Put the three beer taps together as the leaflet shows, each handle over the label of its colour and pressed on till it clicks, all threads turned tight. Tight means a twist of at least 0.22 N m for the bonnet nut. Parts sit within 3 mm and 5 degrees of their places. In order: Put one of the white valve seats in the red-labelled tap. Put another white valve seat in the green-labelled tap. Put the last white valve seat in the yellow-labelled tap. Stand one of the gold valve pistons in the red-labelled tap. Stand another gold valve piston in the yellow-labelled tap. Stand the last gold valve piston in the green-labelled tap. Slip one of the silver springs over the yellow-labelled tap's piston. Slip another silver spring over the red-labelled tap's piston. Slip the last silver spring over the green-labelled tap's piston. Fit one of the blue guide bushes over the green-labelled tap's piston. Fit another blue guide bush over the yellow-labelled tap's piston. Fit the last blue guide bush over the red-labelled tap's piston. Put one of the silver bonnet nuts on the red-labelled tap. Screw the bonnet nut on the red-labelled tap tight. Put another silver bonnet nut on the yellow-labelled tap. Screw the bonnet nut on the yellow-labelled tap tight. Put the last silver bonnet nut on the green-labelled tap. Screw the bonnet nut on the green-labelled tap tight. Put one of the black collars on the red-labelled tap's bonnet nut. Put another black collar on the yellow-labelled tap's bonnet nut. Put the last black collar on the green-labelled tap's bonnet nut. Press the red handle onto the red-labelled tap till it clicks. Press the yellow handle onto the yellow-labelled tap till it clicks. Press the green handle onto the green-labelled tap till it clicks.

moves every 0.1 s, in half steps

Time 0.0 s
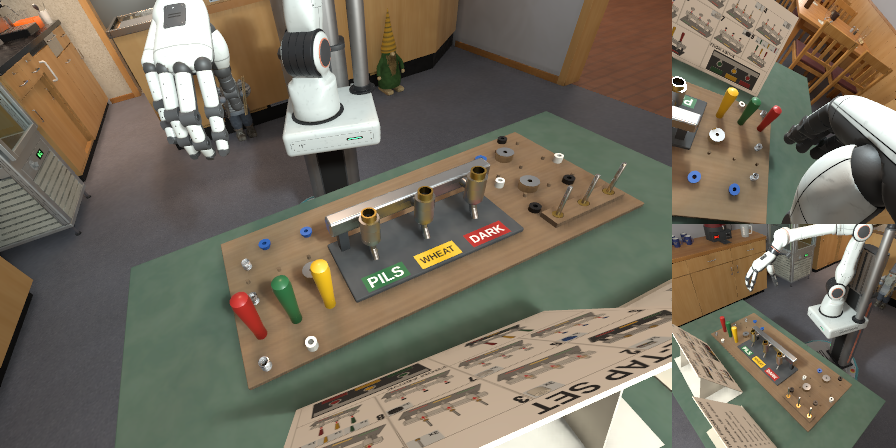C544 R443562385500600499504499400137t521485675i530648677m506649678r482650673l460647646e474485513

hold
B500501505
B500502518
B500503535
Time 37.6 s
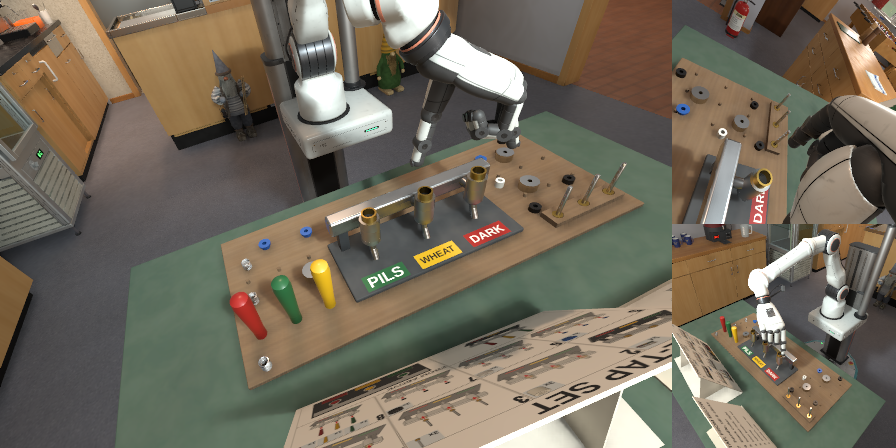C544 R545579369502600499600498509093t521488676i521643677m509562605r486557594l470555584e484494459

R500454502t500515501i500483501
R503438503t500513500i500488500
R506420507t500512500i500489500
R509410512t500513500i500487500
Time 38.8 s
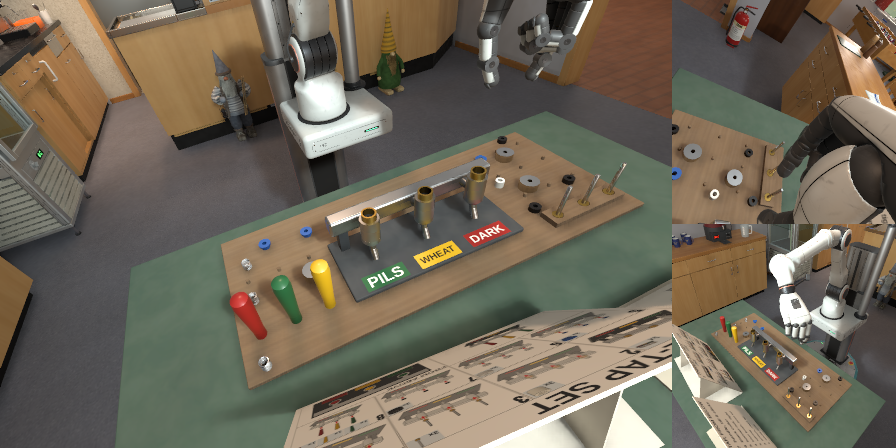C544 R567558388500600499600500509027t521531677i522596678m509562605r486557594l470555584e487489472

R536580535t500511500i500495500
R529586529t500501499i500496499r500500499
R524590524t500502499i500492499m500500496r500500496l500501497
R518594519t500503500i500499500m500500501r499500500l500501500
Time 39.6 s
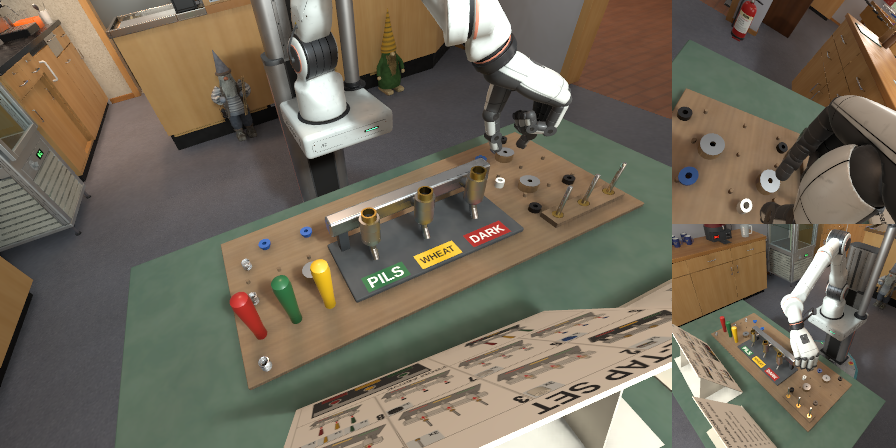C544 R577600397500600500600500509016t522539677i522591678m509562605r486557593l469555585e493492467

R501574504t500503500i499500500m500500501r500500501l501500500
R498558502m500500501
R496536501r500500501l500500501
R496522501
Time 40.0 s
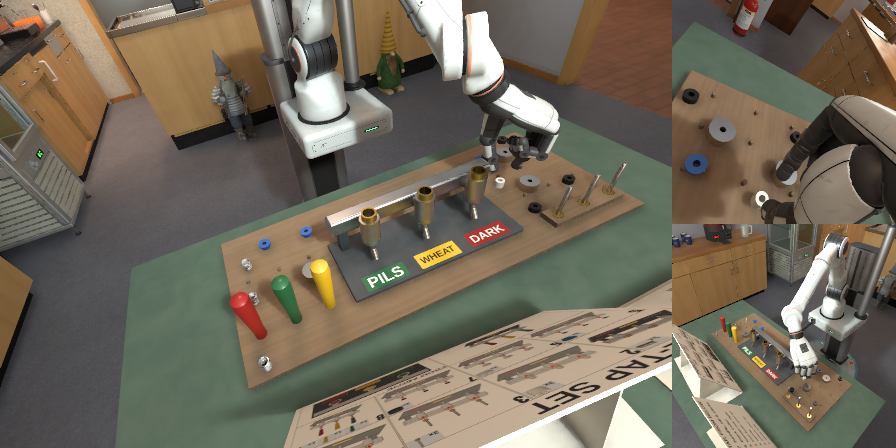C544 R578611397501600500600499509013t522542677i521591678m509562606r486557594l470555585e496494463

R496508501500500500500
hold
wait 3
Ri501500500m499500500
R496498501
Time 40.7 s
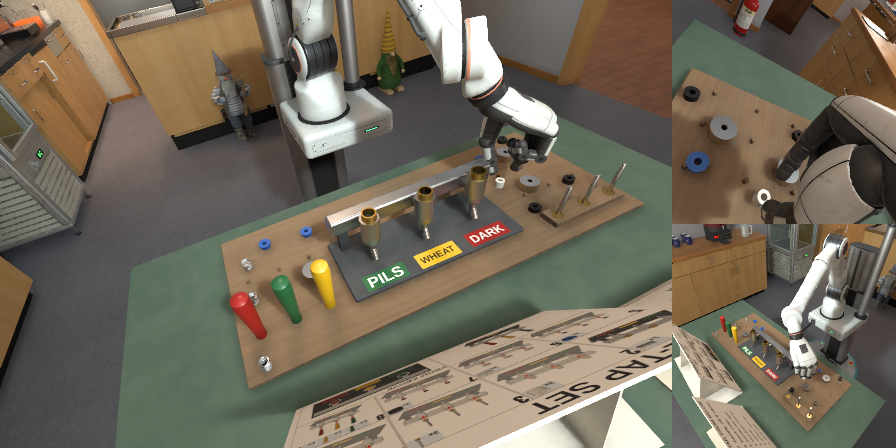C544 R578612397501600500600499509013t522542677i522591678m509562606r486557594l470555585e496495462

hold
hold
hold
R498506500
R498518500
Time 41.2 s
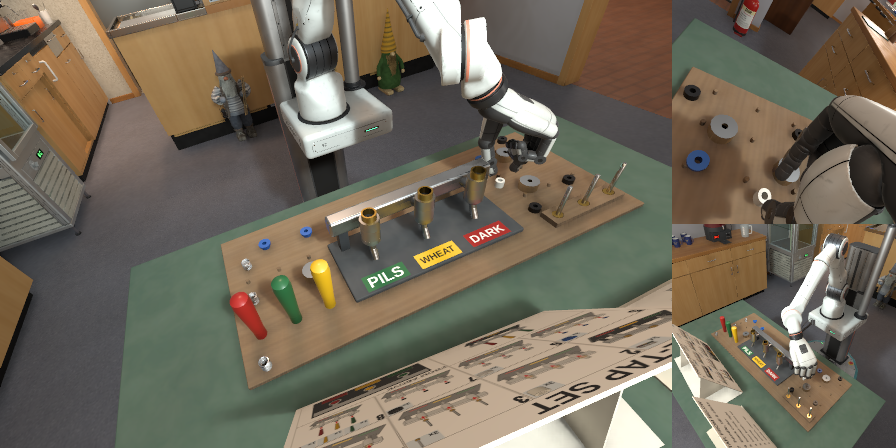C544 R577613397501600500600499509013t522542677i523591678m508562606r486557594l470555585e496495462

R498532500
R497536503
R498528502
R498516500
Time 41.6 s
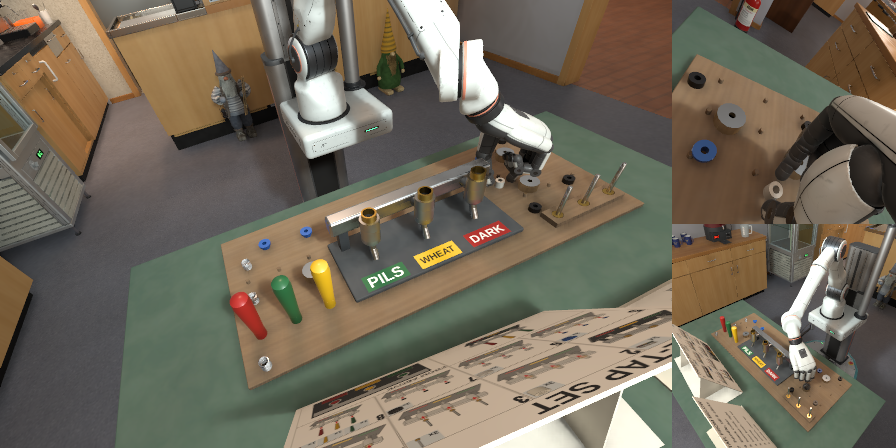C544 R577620397500600500600500509013t522542677i523591678m508562606r486557594l470555585e498497459

R498506500
Rm499500500
hold
Rt500503500i501497500
Rt500505500i501495500
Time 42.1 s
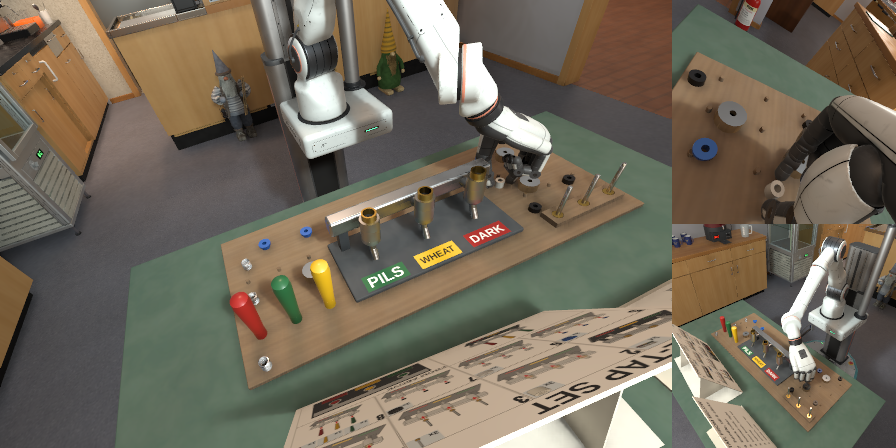C544 R577621397500600500600500509012t522543677i523590678m508562606r486557594l470555585e499497459

Ri501495500
Rt499504500i500494500
Rt499504500i500495500
Rt499500500i500499500
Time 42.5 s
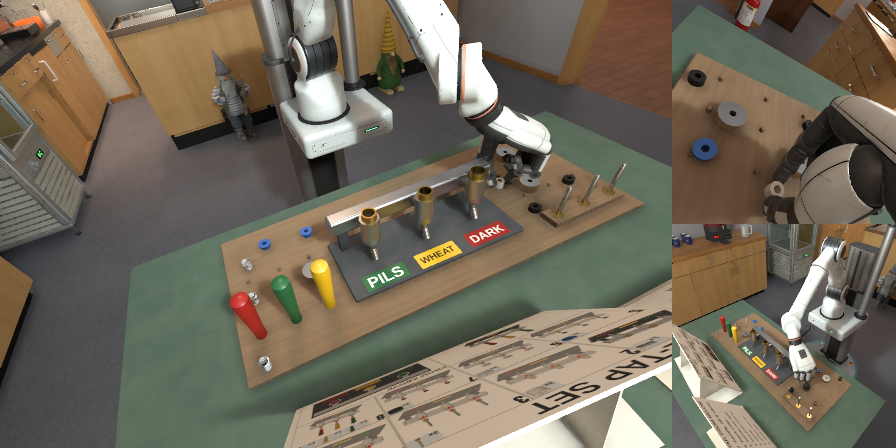C544 R577621397500600500600500509005t521547677i524584679m507562606r486557594l470555585e498497459

Rt501504499i500496498m500500498r500501498l501500499
Rt501505498i500495498m501499495r500500496l501500496
Rt501507498i500494498m501500495r500500496
Rm501500495r500500496l501500496
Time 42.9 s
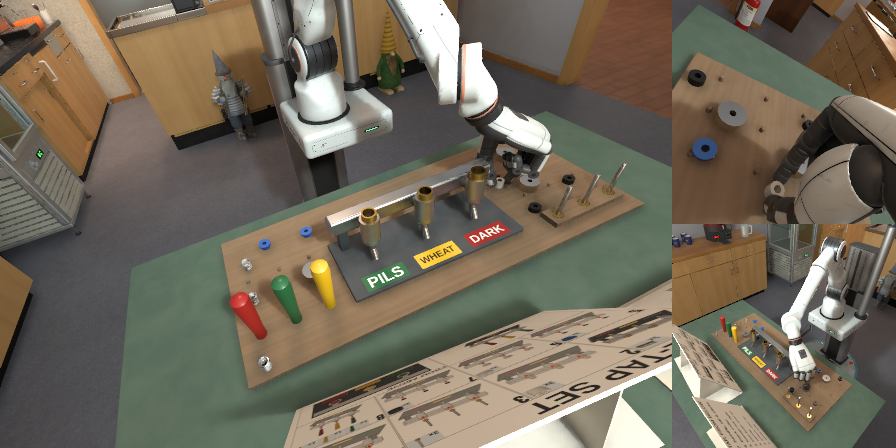C544 R577621397500600500600500509004t522548676i523584678m508562601r486557590l470556581e499497459

Rm501500495r500500496l500501496
Rt500505499r500500496
Rm500500496r500501497l500501497
R498496502
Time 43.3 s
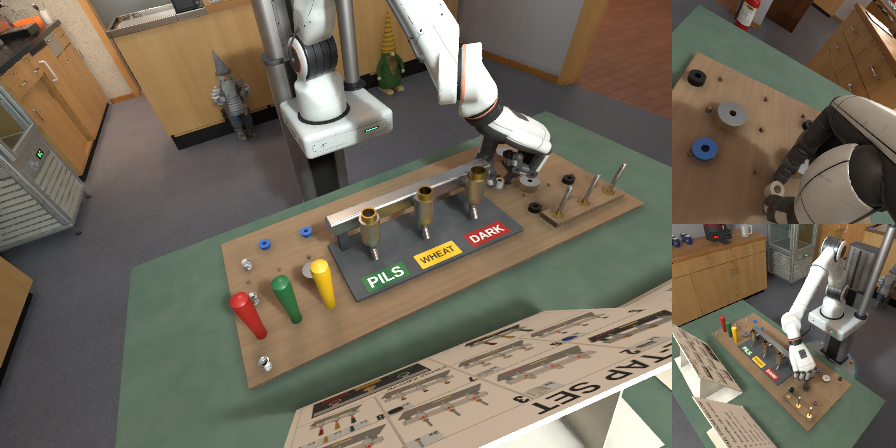C544 R577621397500600500600500509004t522548677i523583678m509562596r486557586l470557577e499497459

R498486502t500506499i500495499m500501497r499502498l500501498
R496472501
R496452499
R493436497
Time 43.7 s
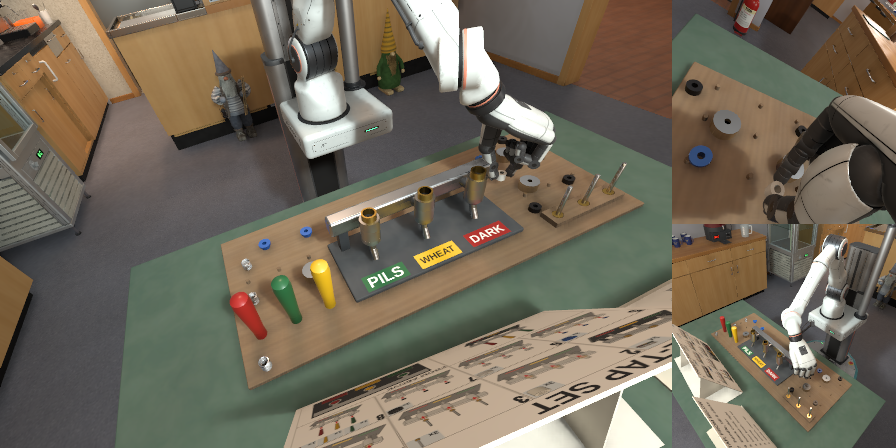C544 R577614396501600500600499509004t522548677i523584679m509563594r486558584l469558576e497495461

R488416492
R479406486500500500500
R464408477
R452416467
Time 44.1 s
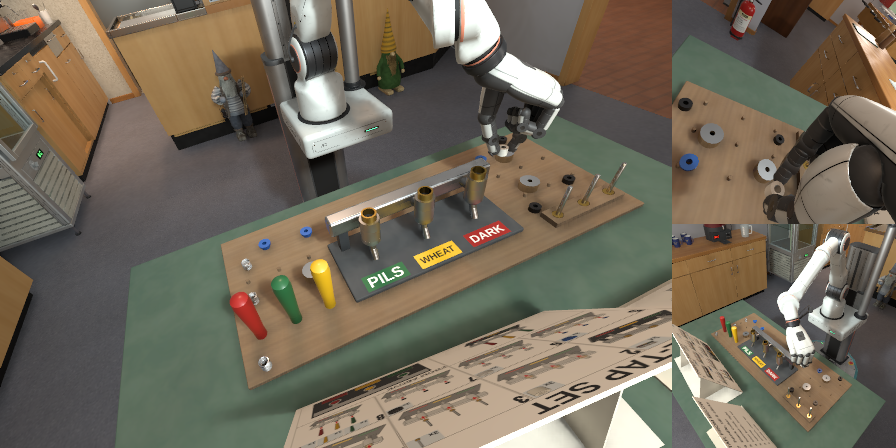C544 R572594393501600499600499509004t522548677i523584679m509563594r486558584l469558576e491491467

R438430458
R428448450
R420466444
R415480441
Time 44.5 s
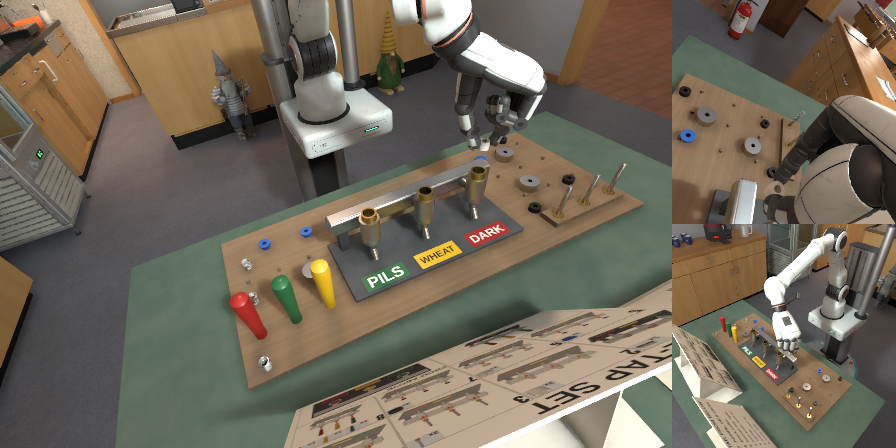C544 R556584382502600499600498509004t522548677i523584679m509563594r486558584l469558576e486491466

R415492441
R413496439
R415498441
R421498446t499505498i501494498r500501499
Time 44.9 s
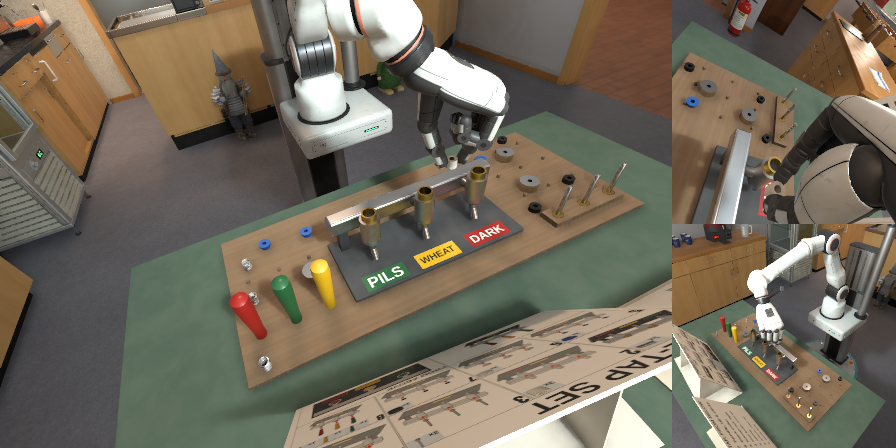C544 R541583370502600499600498509004t522548677i523584679m509563594r486558584l469558576e483494459

R433500455
R447500464
R464500477
R481498488
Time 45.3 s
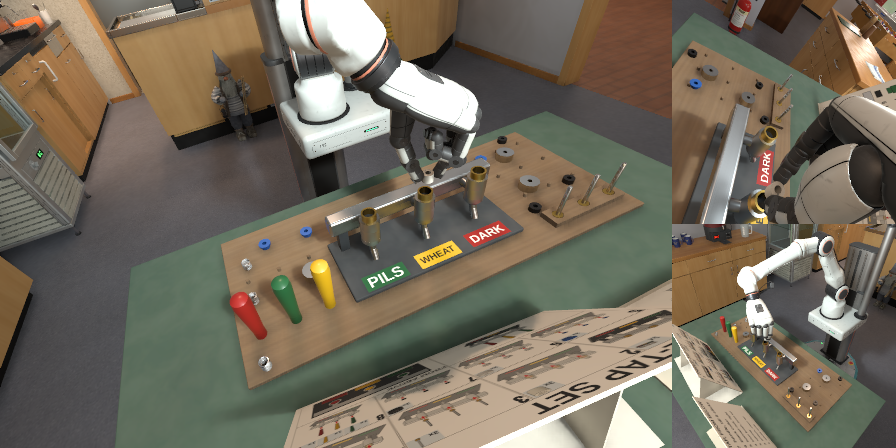C544 R528583361501600500600499509004t521548676i523583678m509563594r486559583l469558576e480497453

R491498496
hold
hold
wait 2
R500502502502500500500
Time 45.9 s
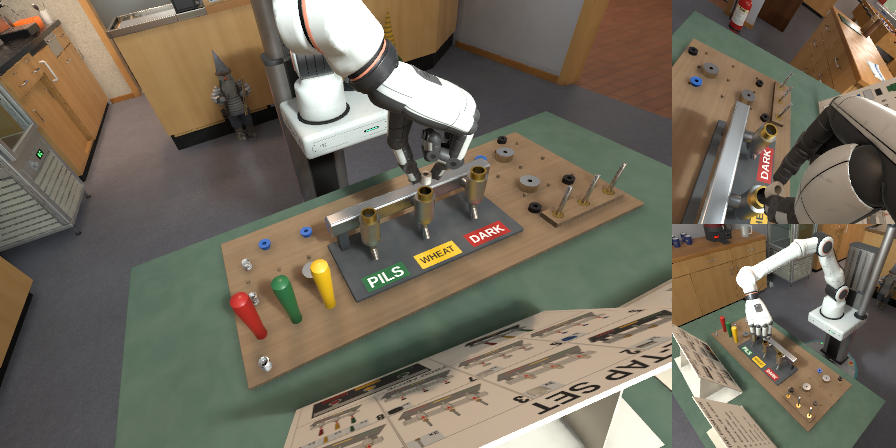C544 R528583361501600500600499509004t521548676i523583678m509563594r486559583l469558576e480497453

R500508502503500497500
R498518500
R498524500
R498522502
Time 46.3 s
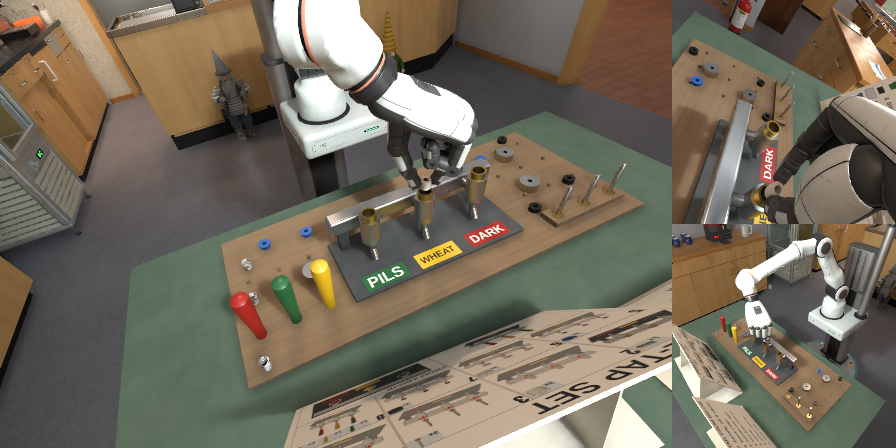C544 R528587361502600501600498509004t521548676i523583678m509563594r486559583l469558576e480498451

R500512502
R498504502
R498500502
hold
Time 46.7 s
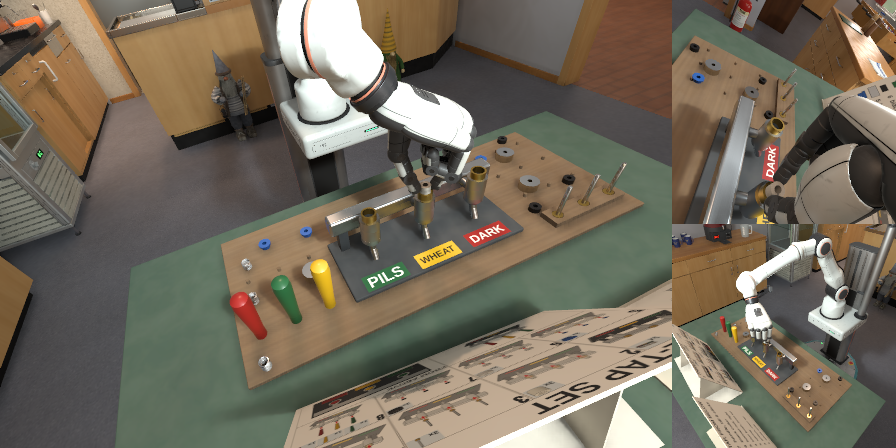C544 R528589361502600501600498509004t521548676i523583678m509563594r486559583l469558576e480498450

hold
Rt500503499i500497499
Rt500499500i500499500
Ri500501500
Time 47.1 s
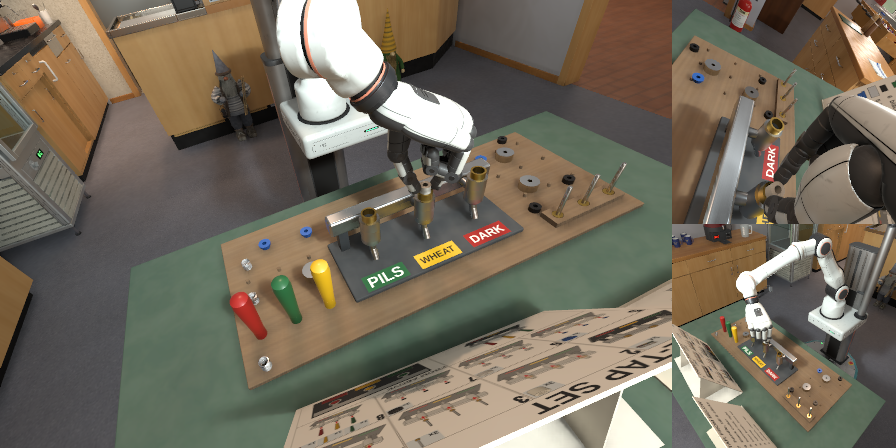C544 R528589361502600501600498509005t521547676i523584678m509563594r486559583l469558576e480498450

Rt500499500i500502500
Rt500498500i500503500
Rt500497500i500503500
Rt500497500i499505500m500500501r500500501l500500501
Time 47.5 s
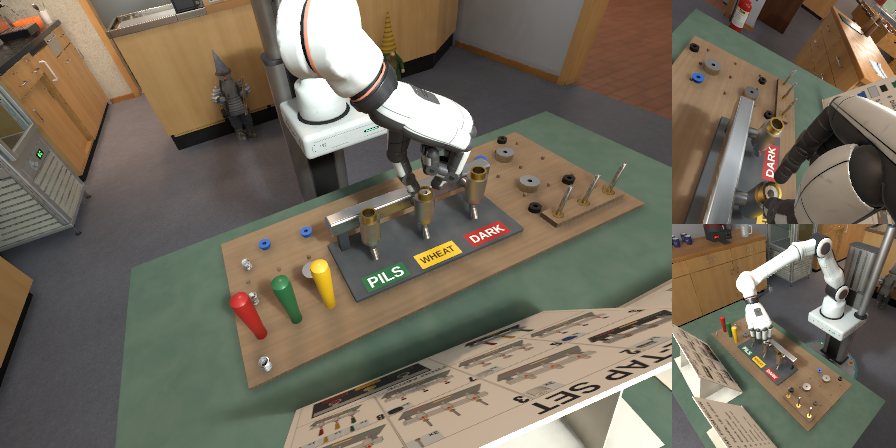C544 R528589361502600501600498509009t520545676i523586678m509563594r486559583l469558576e480498450

Rm500500503r500498504l501498503
Rt501499500r500498507l501498506
Rt501500500m500500503r500499507l501499506
Rm499500503r500500506l500500505
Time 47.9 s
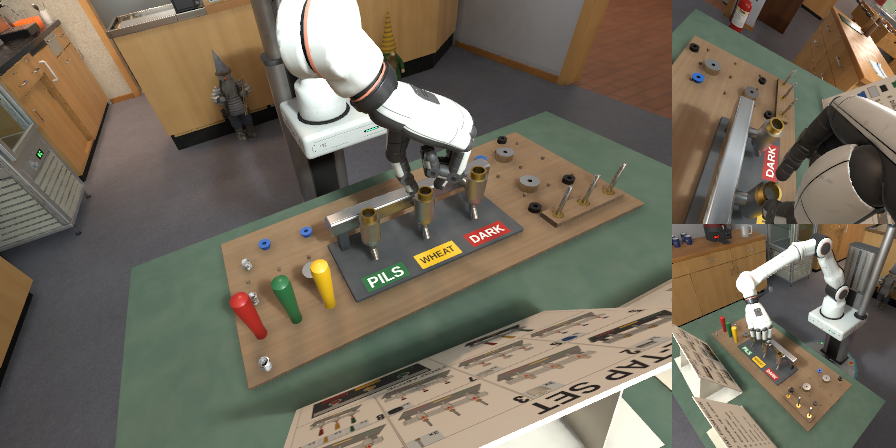C544 R528589361502600501600498509013t521543676i522590678m509563597r486557590l470556581e480498450

Rm499500503r500500503
Rm500500503r500500502
Rm500500503l501500501
Rm500500503
R500492502m500500503
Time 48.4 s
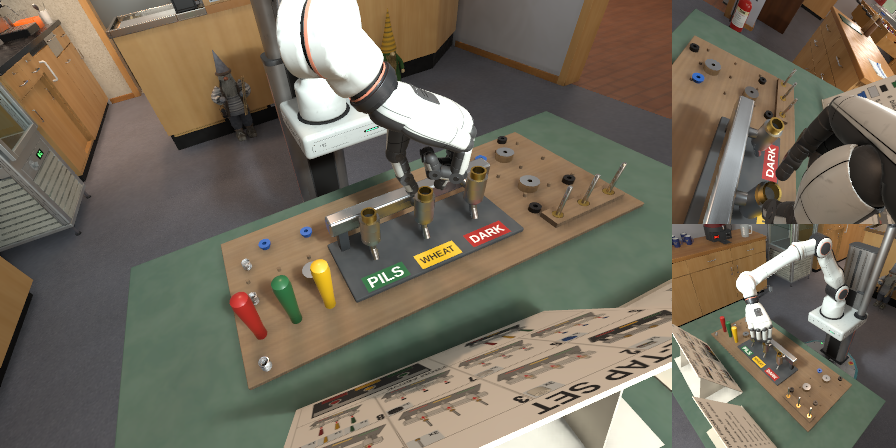C544 R528589361502600501600498509013t521543676i522591678m509562601r486557594l470556584e480498450

R500482502500502500500m500500503
R511466504500508500500m500500503
R528454504500514500500
R553458507500522500500t500504500i500494500
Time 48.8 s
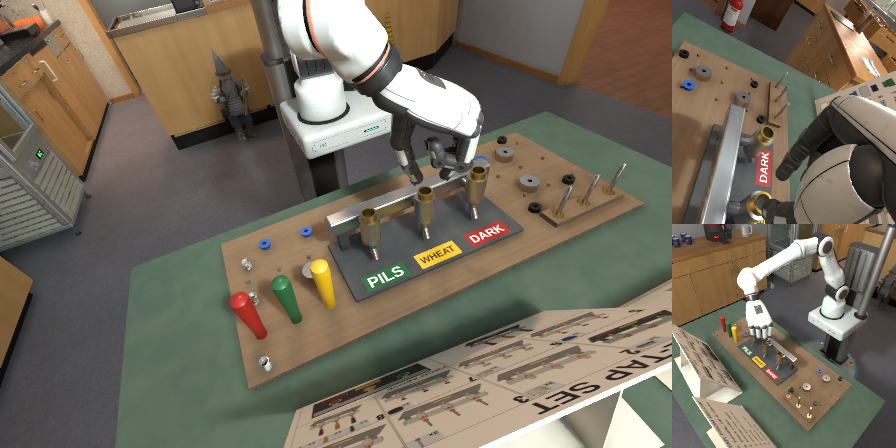C544 R531583361502600501600498503013t521543676i522591678m509562605r486557594l470556584e480496453

R575476508498532500500
R590498511498538500500t500501500i500498500
R597512514498538500500t500504499i500495498m500499499r500500499l500500499
R599524513498538500500t500501500i500499500m500499500r500499500l500499500
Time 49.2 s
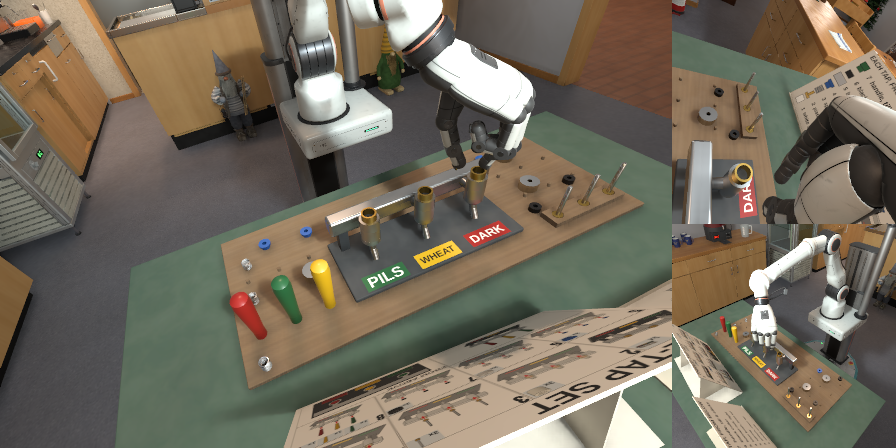C544 R547581363501600502598499480007t521546676i522586678m509562605r486557594l470556584e485493460

R599530513496538499500t500502500i500497500
R601534513496540499500t500502499i500497499m500500496r500500496l500501497
R601534513496540499500t500500501i500501500m500500501r500501500l500501500
R599536511496536499500r500500501l500500501
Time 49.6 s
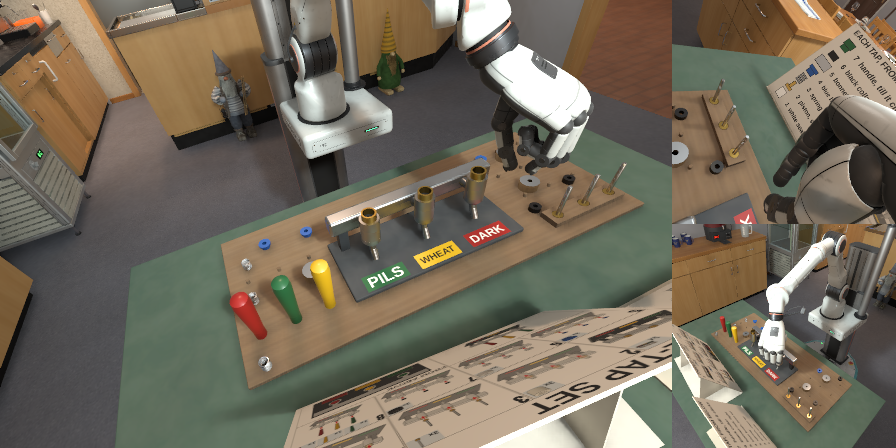C544 R571588365501600502586501450001t521549676i523581677m509562603r486557591l470556582e492494463

R591534513496534499500t500499501
R582528511496532499500
R570522509496526499500
R553518507496520499500
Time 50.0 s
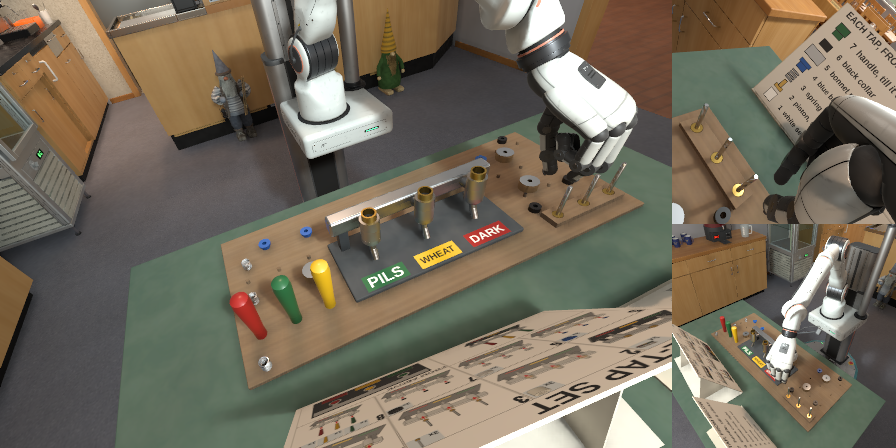C544 R589595367500600502572501431004t521548677i522584678m509562606r486557594l469555585e501497462

R534512505496514499500
R517506502
R505500503498502498500
hold
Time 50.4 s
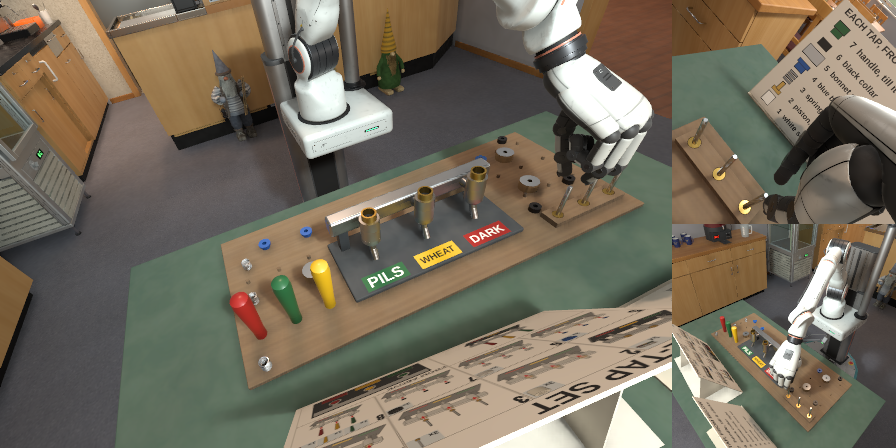C544 R595597368501600500568500426004t521548677i522584678m509562606r486557594l469555585e504498462

hold
hold
R498508500
R498518500
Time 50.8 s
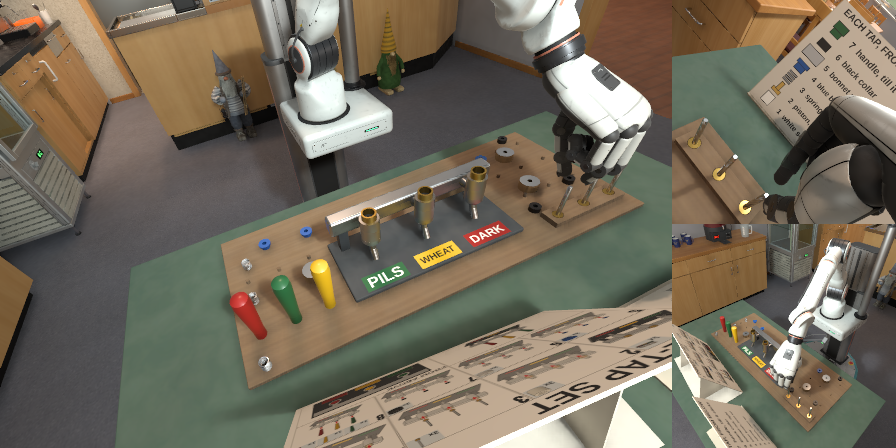C544 R595598368501600500568499426004t521548677i522584678m509562606r486557594l469555585e504498462

R498532500
R498536500
R498528500
R498516500
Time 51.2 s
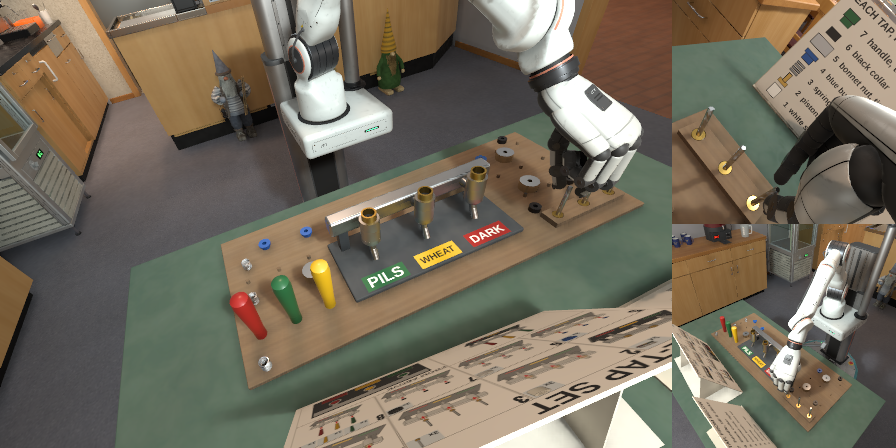C544 R595605368501600500568499426004t521548677i522584678m509562606r486557594l469555585e506499460

R496506501
hold
hold
Rt500504500i500498500
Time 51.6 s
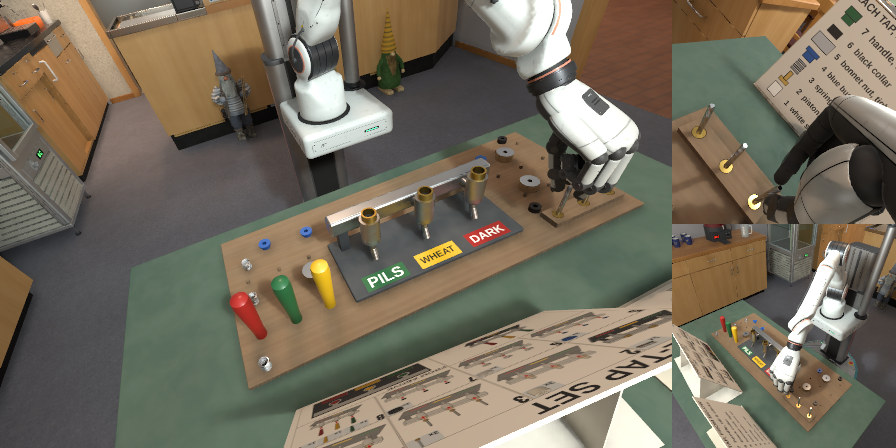C544 R595606368501600500567499426004t521548677i522584678m509562606r486557594l469555585e506500460

Rt500506500i500496500
Rt500506500i501495500
Rt500505500i501495500
Rt500505500i501495500
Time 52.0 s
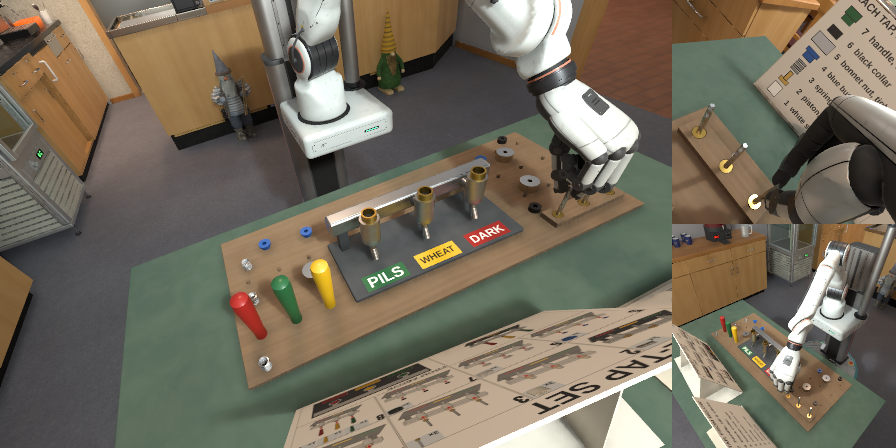C544 R595606368501600500567499426000t522554677i523580679m509562606r486557594l469555585e506500460

Rt500503499i500498499m500500499
Rt500505498i500496498m500500496r500501497l501501497
Rm500499495r500500496l501501496
Rt501507498i501493498m500500495r500500496
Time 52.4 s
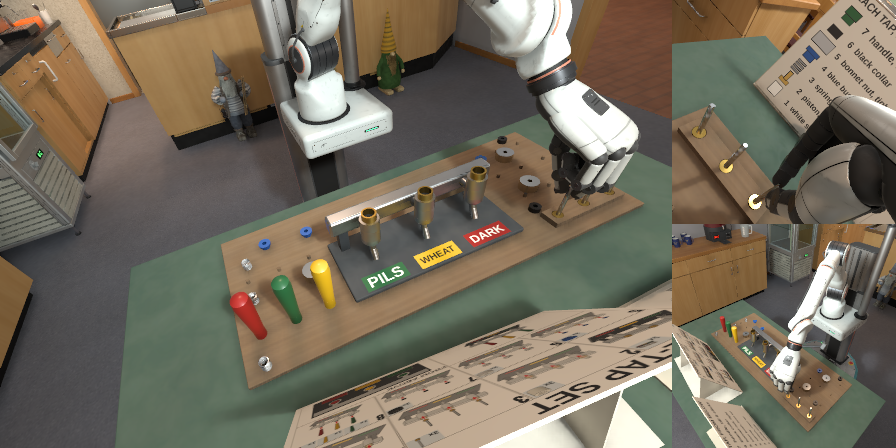C544 R595606368501600500567499426000t521555677i523580678m509561603r486557591l470556582e506500460

Rm500500495r500500496l500501496
Rm500500495r500500496
R498496500m500500496r500501496l500501497
R498486500m500501497l500501497
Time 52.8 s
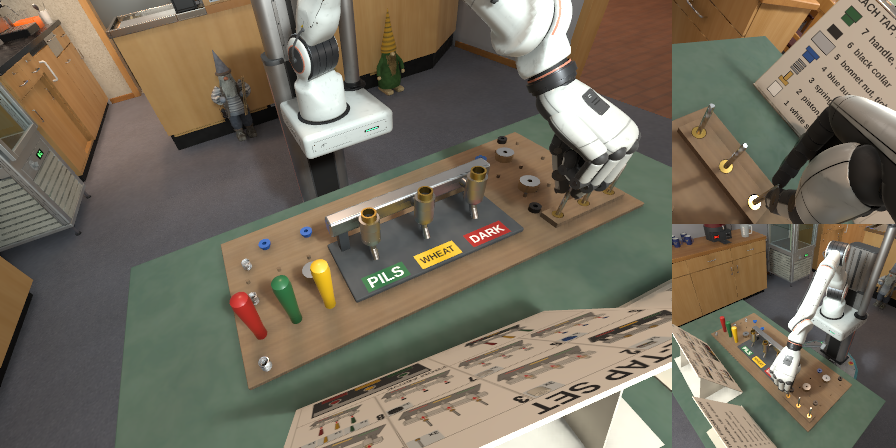C544 R595606368501600500567499426000t521555677i523579678m509562596r486557586l470557578e506500460

R498474500m500501497r499502498
R492452502
R484434503
R466422503
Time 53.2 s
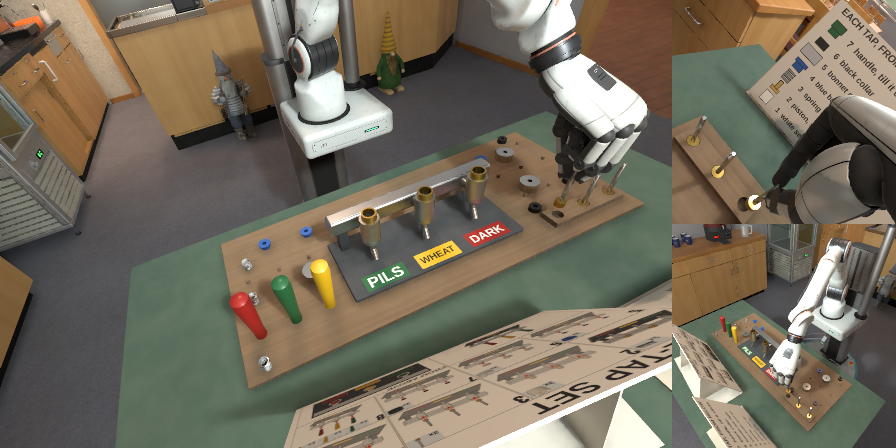C544 R593595368501600499567499426000t521555677i523579678m509563594r485559584l469558576e503497463

R446420506
R430424507
R420432507
R414440508
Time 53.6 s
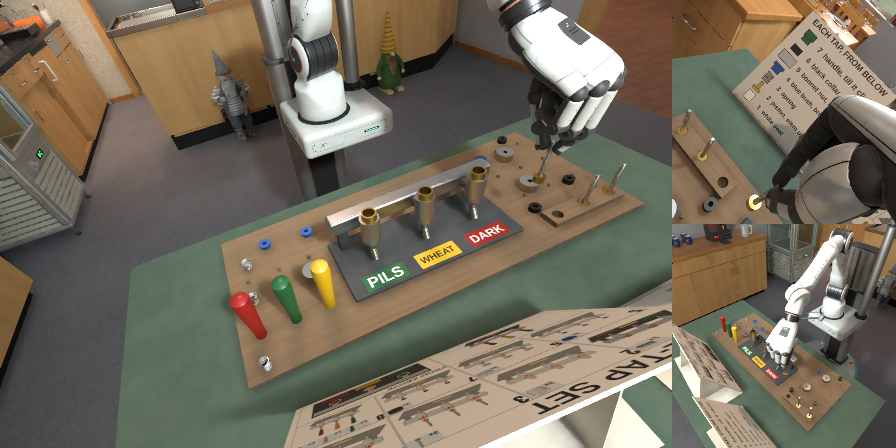C544 R577579369502600499567498426000t521555677i523579678m509563594r485559584l469558576e493491471

R412444509
R412444509
R416450510
R428468507
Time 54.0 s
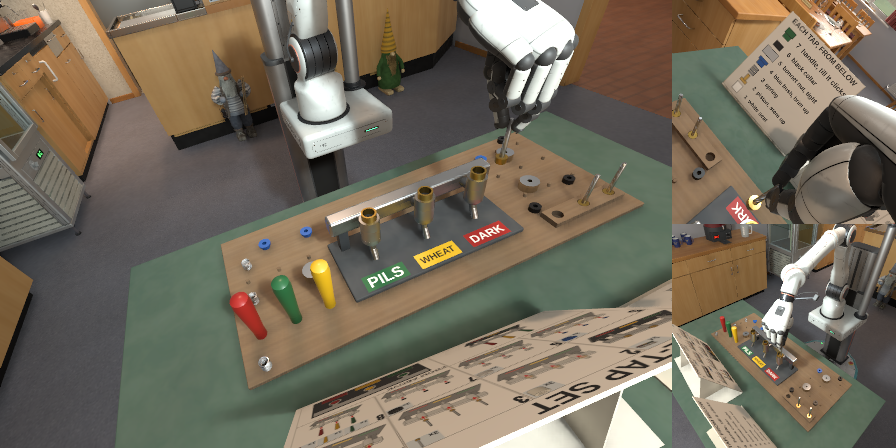C544 R560568371502600499567497426000t521555677i523579678m509563594r485559584l469558576e483486480

R442486506
R464502504
R484510503
R496510501
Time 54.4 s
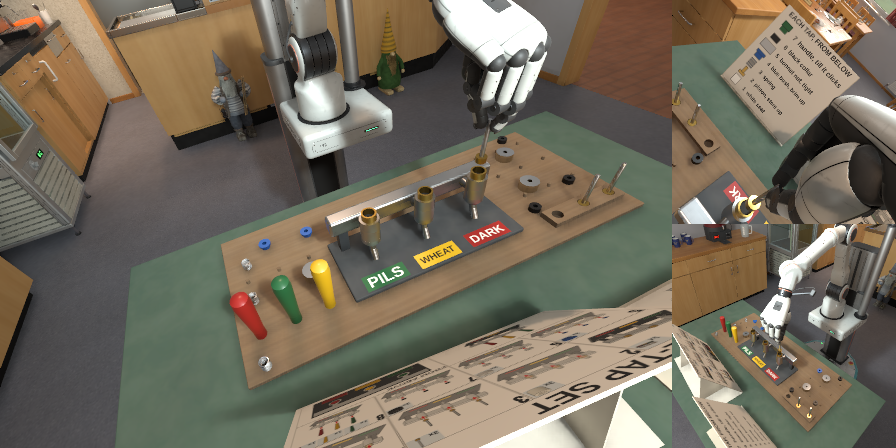C544 R553569371502600499568498426000t521555677i523579678m509563594r485559584l469558576e481486483

hold
R498498500500500502500
hold
hold
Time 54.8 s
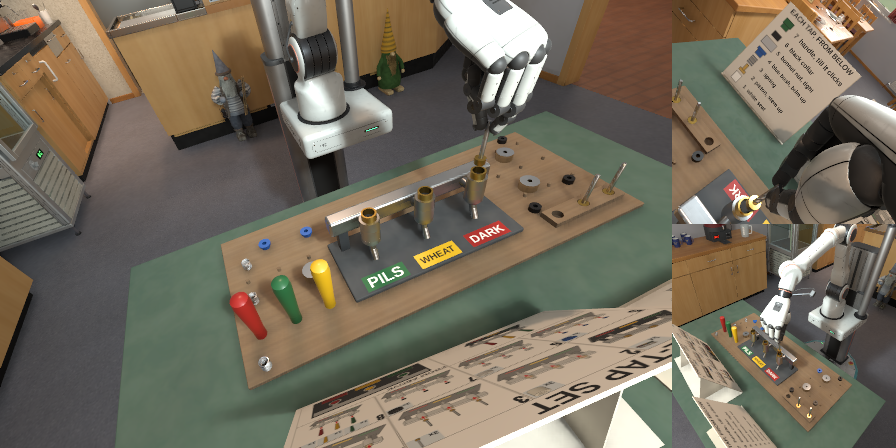C544 R553569371501600500568499426000t521555677i523579678m509563594r485559584l469558576e481486483

R498502502
R500506502
R500516502
R498522500
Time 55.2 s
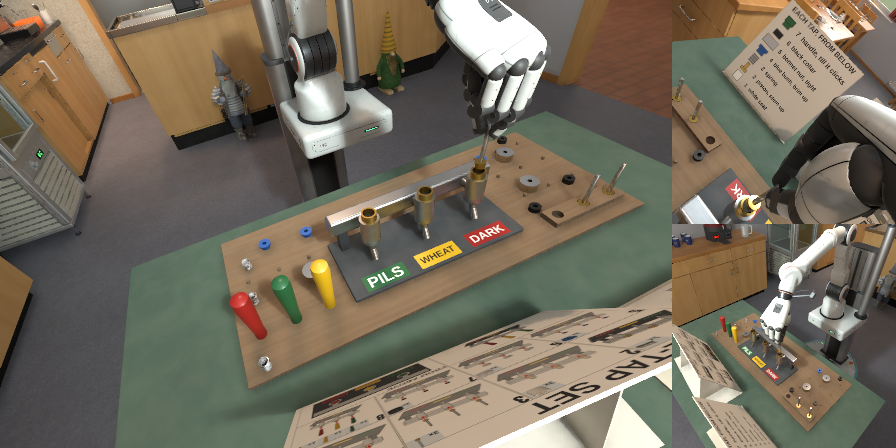C544 R554571371501600500568500426000t521555677i523579678m509563594r485559584l469558576e481486482

R496520501
R497512503
R498504502
hold
